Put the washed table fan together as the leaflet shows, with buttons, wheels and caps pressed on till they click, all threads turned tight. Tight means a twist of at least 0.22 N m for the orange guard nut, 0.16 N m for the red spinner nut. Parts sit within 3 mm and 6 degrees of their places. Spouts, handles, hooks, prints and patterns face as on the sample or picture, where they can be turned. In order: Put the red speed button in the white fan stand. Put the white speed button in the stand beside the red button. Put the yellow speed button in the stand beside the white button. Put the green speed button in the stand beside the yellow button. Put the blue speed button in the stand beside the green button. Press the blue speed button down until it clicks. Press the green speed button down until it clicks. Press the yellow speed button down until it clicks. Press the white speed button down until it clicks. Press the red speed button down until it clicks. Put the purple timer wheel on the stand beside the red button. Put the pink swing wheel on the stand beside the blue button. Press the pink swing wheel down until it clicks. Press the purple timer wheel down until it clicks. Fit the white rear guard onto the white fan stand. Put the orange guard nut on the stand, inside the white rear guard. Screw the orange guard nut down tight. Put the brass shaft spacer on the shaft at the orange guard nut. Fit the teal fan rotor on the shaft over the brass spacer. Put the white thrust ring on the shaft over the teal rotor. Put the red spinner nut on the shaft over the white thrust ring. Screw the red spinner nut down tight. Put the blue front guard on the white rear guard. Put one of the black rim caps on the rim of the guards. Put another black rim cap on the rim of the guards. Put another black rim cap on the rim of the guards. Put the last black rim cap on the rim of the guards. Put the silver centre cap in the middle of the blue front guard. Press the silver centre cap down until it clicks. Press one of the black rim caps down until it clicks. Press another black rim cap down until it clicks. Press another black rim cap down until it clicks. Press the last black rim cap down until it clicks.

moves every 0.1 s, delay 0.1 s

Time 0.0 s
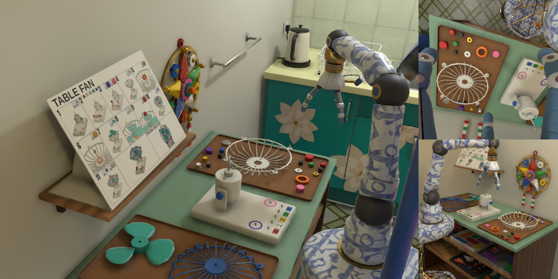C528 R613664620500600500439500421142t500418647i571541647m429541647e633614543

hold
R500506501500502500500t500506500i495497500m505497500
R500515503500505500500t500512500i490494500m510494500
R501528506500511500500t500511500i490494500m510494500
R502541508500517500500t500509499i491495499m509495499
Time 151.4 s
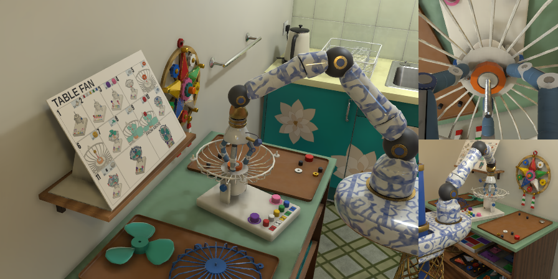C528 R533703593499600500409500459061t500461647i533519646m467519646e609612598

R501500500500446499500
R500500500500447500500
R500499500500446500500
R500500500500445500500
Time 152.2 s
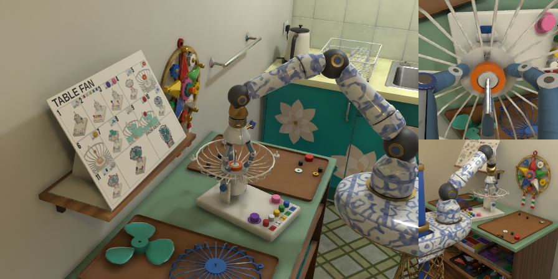C528 R533703593500600500545501411061t500461647i533519646m467519646e609618609

R500500500500450500500
R500500500500468500500
R500500500500489500500
hold
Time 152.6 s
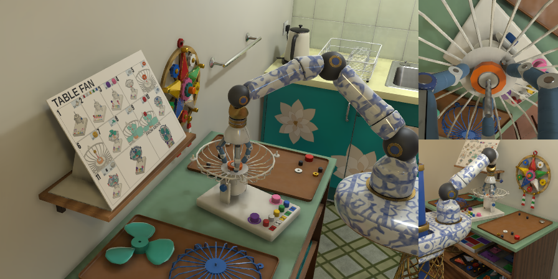C528 R533703593500600500591501458061t500461647i533519646m467519646e609621613

hold
Rt500505500i496498500m504498500
R500499501
R500499501500502500500t500505500i496498500m504498500
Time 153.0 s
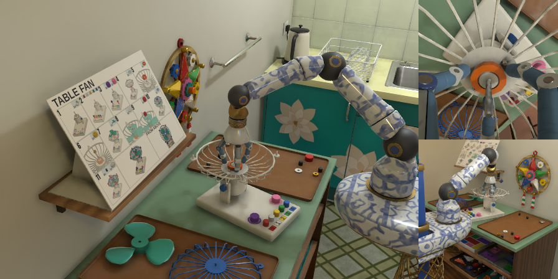C528 R533703593500600500591501460056t500464647i531518646m468518646e609621613

R500500501500507500500t500505500i496498500m504498500
R500500500500525500500t500505500i496498500m504498500
R501500500500544500500t500501500i499499500m501499500
R501499500500554500500t500504498i493497498m506496498
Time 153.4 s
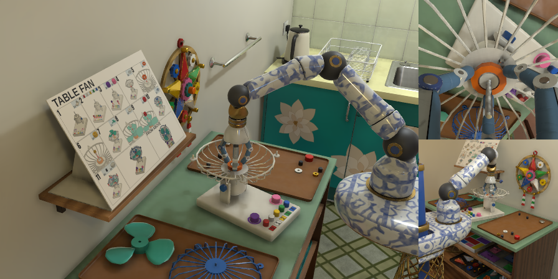C528 R533703593500600500578501438049t500469647i529516647m472517647e609620612

R500500499500555500500t500508497i488495496m511493496
R500500500500555500500t500510497i487495496m512493496e500493490
R500499500500555501500m511493496
R500499500500554501500
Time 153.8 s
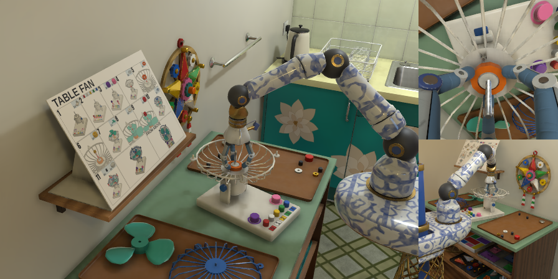C528 R533703593500600501509501400046t500470646i527515646m473516646e609616607

R500499500499555500500t500507498i487496496
R499499500499555500500m511492496
R499500500500555500500
R499500500500554501500t500505498i490498497m507494497
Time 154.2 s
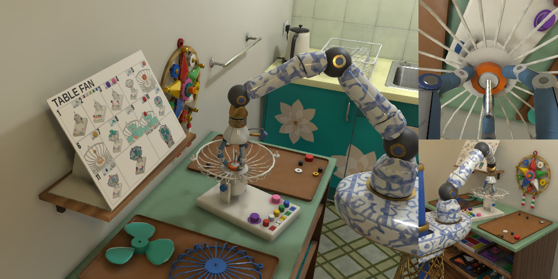C528 R533703593500600500433500425046t500470646i527515646m473516646e609614601

R499499501500554501500t500503499i493500498m504496498
R500499501500555500500t500505499i492499498m506496498
R500500501500555500500
R500500501500554501500
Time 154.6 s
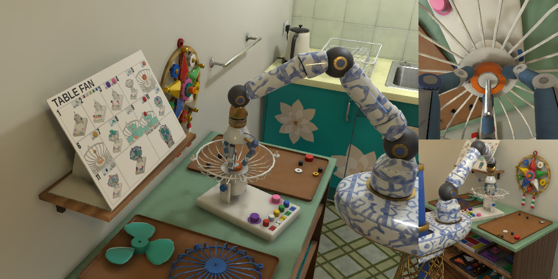C528 R533703593500600500400500497046t500469646i527515646m473515646e609611595

R500500501500555501500e499498491
R500500502500555500500
R500499502500555500500
R500499501500555500500
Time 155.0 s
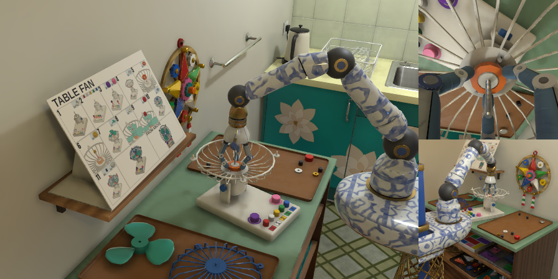C528 R533703593500600500429500570046t500469647i527515646m473515646e608610591

R500500501500555501500
R501501501500555501500t500504498i494500498m504497498
R501501501500553500500
R501501501500541500500
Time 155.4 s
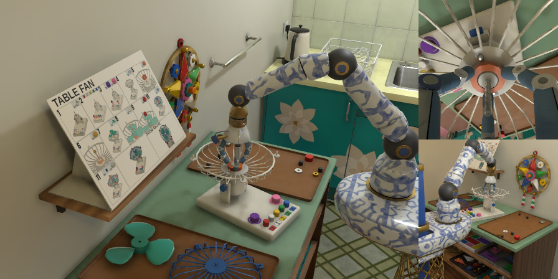C528 R533703593499600500502500600043t500470646i525514645m475514645e608610585

R500502500500530500500t500504499i496497499m504497499
R500502500500525500500t500504499i497496499m504496499
R499502500500523500500t500504500i496496499m506495499
R499502500500523500500t500505499i495496498m506495498
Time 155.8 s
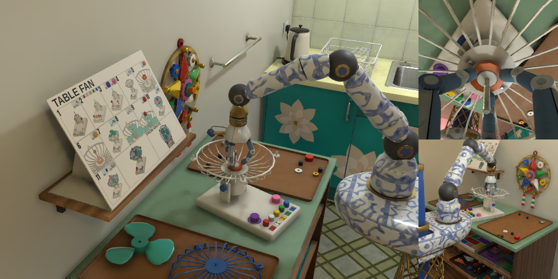C528 R533703593499600500546500589038t500473645i522514644m477515645e607609582

R499502499500522500500t500506499i494495498m508494498
R499503500500514500500
Rt500506498i492495497m508492497
hold
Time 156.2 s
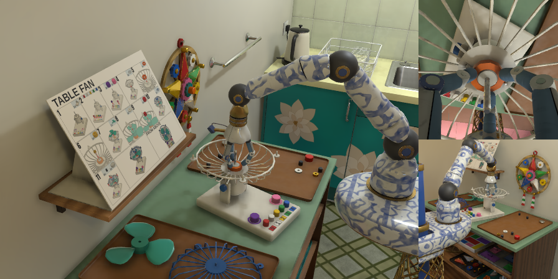C528 R533702593499600500567500574038t500473645i523513645m478516645e607609580

Ri493496497m506493497
R499503500501499500500t500505498
R499503500501497500500t500501499i497498499m502495499
R499503500500495500500t500494501i505503501m495500501
R499503500500495500500t500489501i510506501m490503501
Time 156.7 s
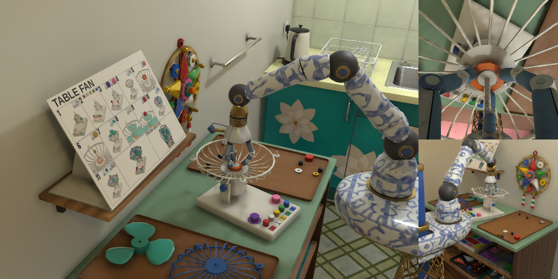C528 R533703593499600501566500575038t500473645i522513645m478516645e607609580

R499503500500500500500t500488502i511506502m489504502
R500502499500516500500t500491501m489505502
R500501500500528500500t500497501
R500502500500522500500m499501500
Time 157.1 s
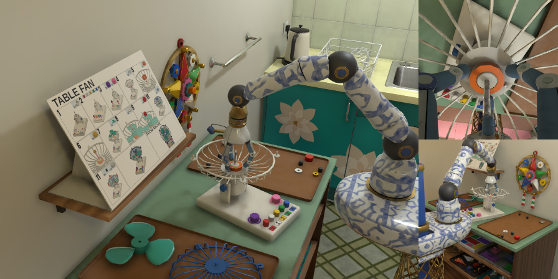C528 R533703593500600500571500571060t500461647i532519647m467519647e607610579

R500504500t500501500
Rm502499500
hold
hold
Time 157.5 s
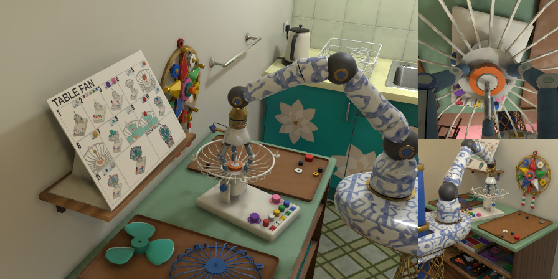C528 R533704593500600500583500556062t500461647i533519647m466520647e606610578

Rt500506500i495497500m505497500
hold
Rt500506500i495497500m505497500
Ri495497500m505497500
Rt500505498i495497498m505497498
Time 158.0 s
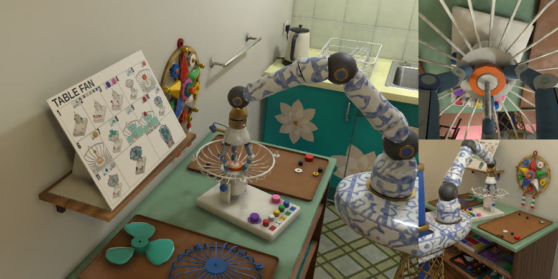C528 R533704593500600500583500556051t500466647i528517647m471517647e606610578

Rt500511496i488493495m512493495
Rt500517494i481489491m519489491
Rt500517494m520488491
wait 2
R500499500500501500500
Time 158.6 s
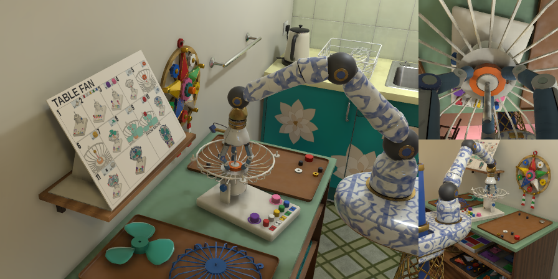C528 R533705593500600500583500556046t500468646i526515646m473516646e606610578

R500499500500503500500
R501499500500507500500
R501499500500513500500
R500499500500517500500
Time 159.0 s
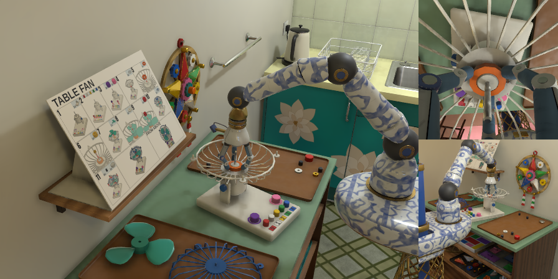C528 R533705593500600500587500550045t500469646i527513646m475517646e606610578

R500499501500516500500i480493492m517486492
R500499501500514500500e501500501
R500499500500512500500t500515495i478496492m515483492
R500499500500508500500
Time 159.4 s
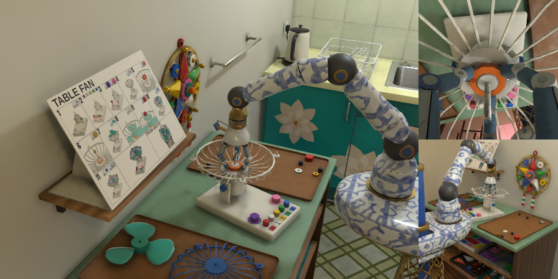C528 R533705593500600500595500530045t500469646i528511646m476519646e606611577

R500499500500504500500
Ri477498492m514481491
hold
hold
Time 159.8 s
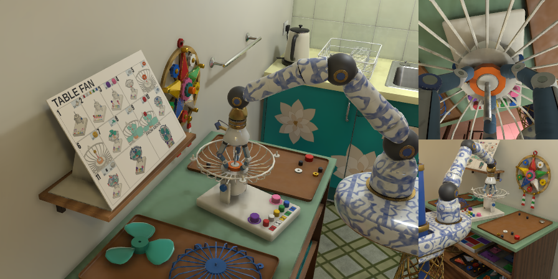C528 R533705593500600500597500526045t500469646i527511646m475518646e606611577

Rt500507498i489497497m508491497
Rt500499500i500499500m501500500
Ri501500500m499500500
Rt500499500i501501500m499500500
Rt500498500i501502500m498500500
R500499500500501500500t500497500i502502500m498500500
Rt500493500i505506500m493502500
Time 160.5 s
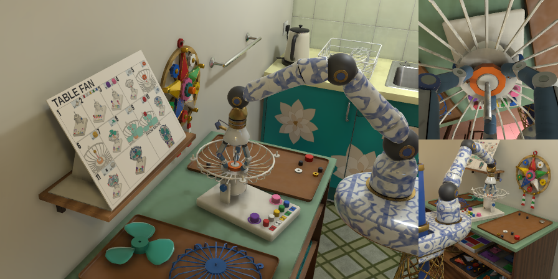C528 R533704593500600500597500525050t500467646i530512646m473520647e606611577

Rt500495500i505506500m493501500
Ri503505500m495500500
Rt500499500i501503500m497499500
R501495500
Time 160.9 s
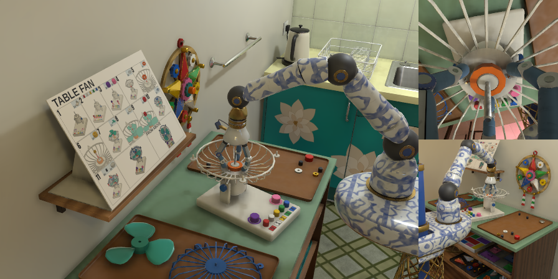C528 R533704593500600500597500524062t500461646i534518646m467521647e606611577

R501487500
R500480500
R500476500
R500475500
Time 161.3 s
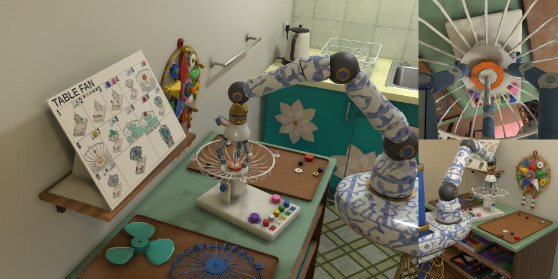C528 R533699593500600500597500524063t500461646i534519646m466520647e607609576

R500475500
R500477500500500500500
R500478500
R500484500
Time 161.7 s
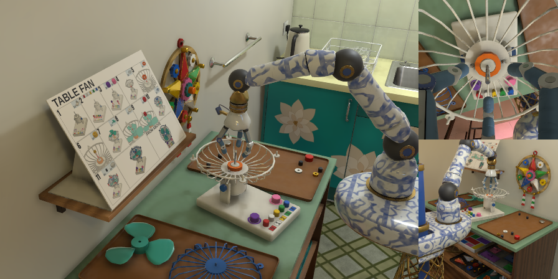C528 R533689593500600500597500524063t500461646i534519646m466520647e610607576

hold
hold
hold
hold
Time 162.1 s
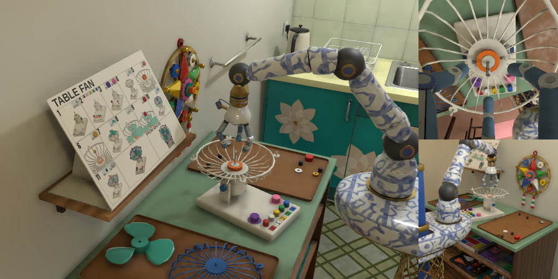C528 R533685593500600500597500524063t500461646i534519646m466520647e611606576

R505503510t500505500i495498500m505497500
R511506521t500511500i491495500m510494500
R517505535t500511500i490494500m510494500
R522503544t500501500i498499500m503498499
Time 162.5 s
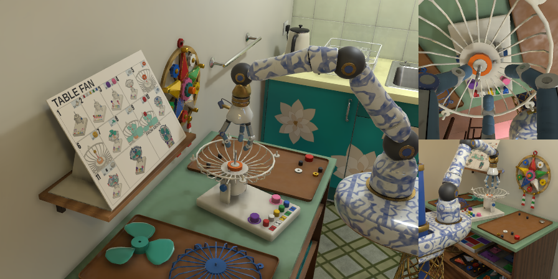C528 R535687599500600500597500524049t500468646i529516646m472517647e612606578

R531501546500498499500t500506498i491495497m509494497
R540500543500496498500t500504500i497498500m503498500
R547501537499494497500t500505499i494497499m506497499
R551503532499492497500t500499501i501501501m499501501
